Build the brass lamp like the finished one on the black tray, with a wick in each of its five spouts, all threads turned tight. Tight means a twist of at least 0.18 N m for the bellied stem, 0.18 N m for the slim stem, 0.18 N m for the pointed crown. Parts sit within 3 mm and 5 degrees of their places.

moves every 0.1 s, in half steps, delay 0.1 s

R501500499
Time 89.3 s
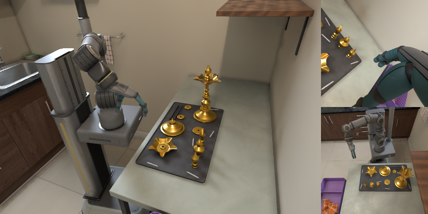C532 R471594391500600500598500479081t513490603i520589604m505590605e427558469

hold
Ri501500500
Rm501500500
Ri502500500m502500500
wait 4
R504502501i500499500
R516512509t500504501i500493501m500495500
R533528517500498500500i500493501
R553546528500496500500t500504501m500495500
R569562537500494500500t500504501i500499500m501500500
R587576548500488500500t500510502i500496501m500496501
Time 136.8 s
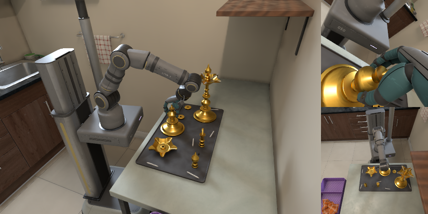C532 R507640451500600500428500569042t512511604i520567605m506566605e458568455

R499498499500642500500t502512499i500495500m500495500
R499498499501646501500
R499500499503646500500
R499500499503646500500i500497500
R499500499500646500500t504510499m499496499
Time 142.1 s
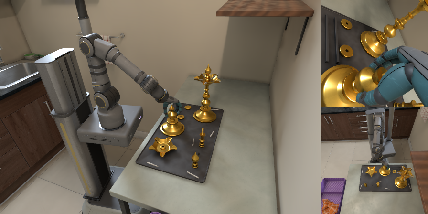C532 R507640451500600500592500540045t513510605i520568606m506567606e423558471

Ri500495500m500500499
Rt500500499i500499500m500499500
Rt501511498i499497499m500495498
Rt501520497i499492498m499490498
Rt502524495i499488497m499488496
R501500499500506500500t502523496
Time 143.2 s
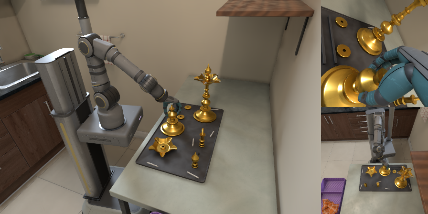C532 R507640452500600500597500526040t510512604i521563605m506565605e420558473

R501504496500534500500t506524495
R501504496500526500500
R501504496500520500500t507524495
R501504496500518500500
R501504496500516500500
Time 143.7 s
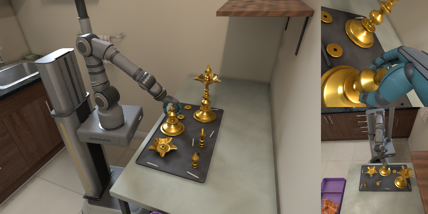C532 R507640452500600500600500506039t509512604i521562605m506565605e418558476

R501504496500516500500t508524495
R501504496500516500500
R501504496501516501500
R501500499500500500500t509524495m499486496
hold
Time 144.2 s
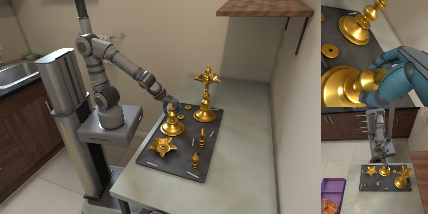C532 R508640452500600500600500497039t509512604i521562605m506565605e417559477

hold
Rt509525495
hold
Rt508521496i498490498m499489497
Rt503509499i499496499m499495499
Rt500499500i500501500m500501500
Rt500499500
Rt500499500i500502500m500502500
Rt501498500i500502500m500502500
Rt501496500i500505500m500504500
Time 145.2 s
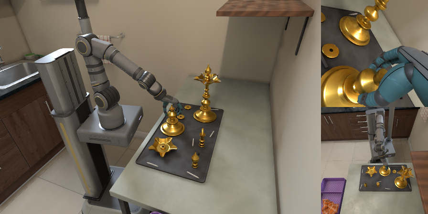C532 R508640452500600500600500499044t510509604i521565605m506567605e417559477

Rt502495500i500508500m500506500
Rt502497500i499506500m500504500
Rt502500500
Rt501501500
hold
R501498499
hold
R501496499
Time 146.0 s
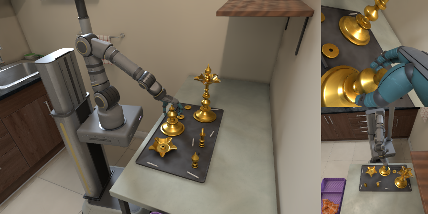C532 R508640452500600500600500499053t512506604i520572605m506572605e417559477

R501486499
R503470503500498500500
R511458521500488500500
R523454546500478500500
R540470581501462501500
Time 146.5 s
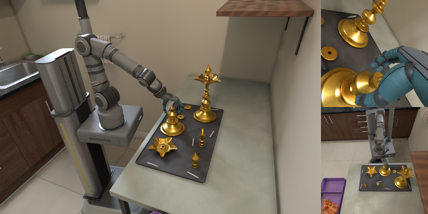C532 R508635454500600500600500502053t512506604i520572605m506572605e415559478

R554490606501450501500
R565514624501446501500
R574530629500450500500
R574542629501460499500
R573552623501472499500
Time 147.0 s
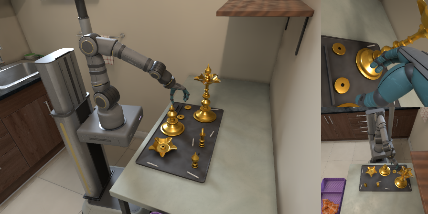C532 R520635476500600499594501535053t512506604i520572605m506572605e428558472

R564562607501482499500
R554568586501490499500
R539566558501494499500
R524560533
R513542515501498499500
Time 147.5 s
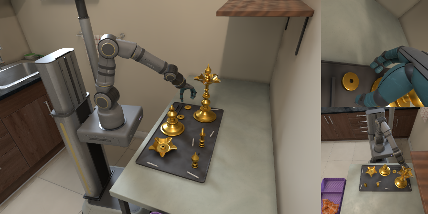C532 R532648496500600500589500545053t512506604i520572605m506572605e446560468

hold
hold
hold
hold
R499520499
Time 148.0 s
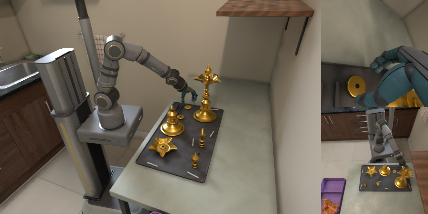C532 R533653497500600500589500546053t512506604i520572605m506572605e448561468

R499538499
R499550499
R499546499
R499530499
hold
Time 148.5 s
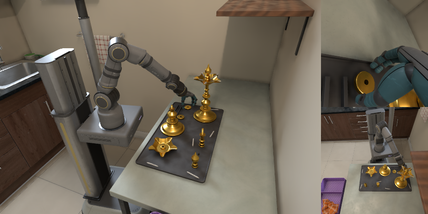C532 R533660497500600500589500546053t512506604i520572605m506572605e452563466

R499504499
hold
Rm499500500
Rm499500500
Rt500506500i500495500m500495500
Rm500495500
Ri500495500
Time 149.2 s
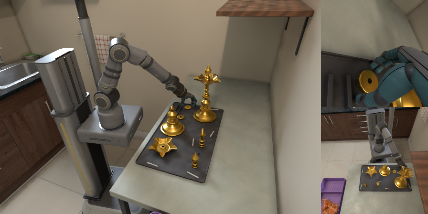C532 R532661497500600500589500546047t513509604i520568605m506570605e453563465

Rt500505500i500495500m500495500
Ri500495500m500495500
Rt500504500i500495500m500495500
Rt500504500i500495500m500495500
Rt500504500i500495500m500495500
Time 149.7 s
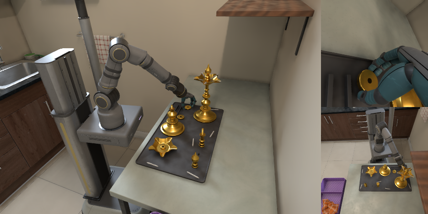C532 R532661497500600500589500546037t512513604i520562605m505563605e453563465

Rt500505500i500501500m500495500
Rt501500500i500501500m500498500
Rt501507499i500497499m500498499
Rt501513498i499493499m500495498
Rt501518496i499491498m500493497
Rt501517497
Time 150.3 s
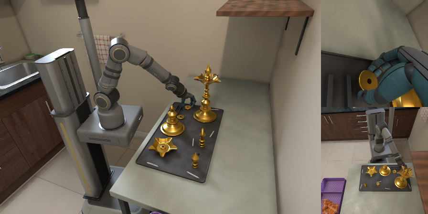C532 R532661497500600500589500546034t513514604i520560605m506561605e453563465

R501494499t501518497i499491499m499492498
R501482499
R498464496
R494442489t500511498i500494498m500494498
R483426471
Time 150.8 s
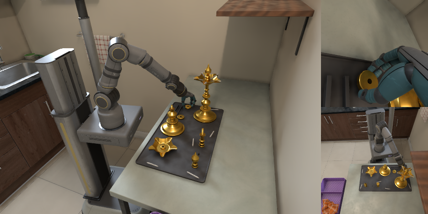C532 R532658497500600500589500546033t513515605i520560606m505561605e450562467

R473412450t500512498i499493498
R459404426499498501500t501515497m500493498
R452400408t501517497i499492499m500492498
R447400398
R447402393
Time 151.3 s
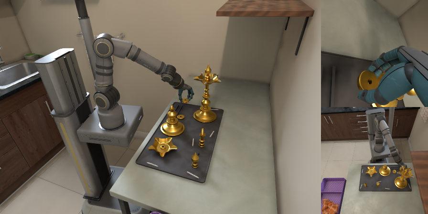C532 R525639484500600500588500547033t512514604i520560605m505560605e431558471

R447406390i499492498
R445412386
R445426389
R446450397
R452480414
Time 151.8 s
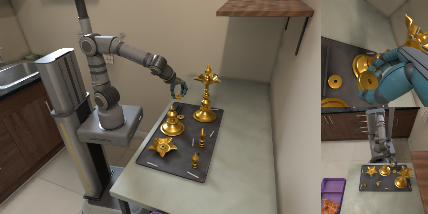C532 R515622464500600500588500547033t512514604i520559605m505560605e422558475

R463508438
R476522461
hold
hold
Rt502517496
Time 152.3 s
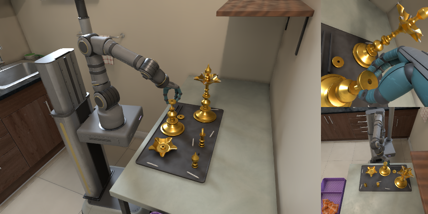C532 R508622451500600500588500547033t512514604i520559605m505560605e420558475

hold
hold
R501502499501500501500
R501506499
R500512500503502503500
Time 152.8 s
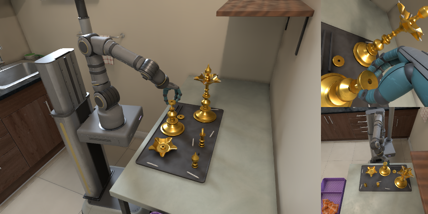C532 R508622451500600500588500547033t512515604i520560605m505560605e421558474

R500514500
R500514500
R501512499
R501512499
R501514499
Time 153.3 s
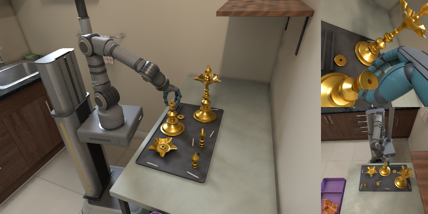C532 R508625451499600501589501546033t512515604i520560605m505560605e421558474

R501514499
R501514499
R501512499
R500512500
R501512499
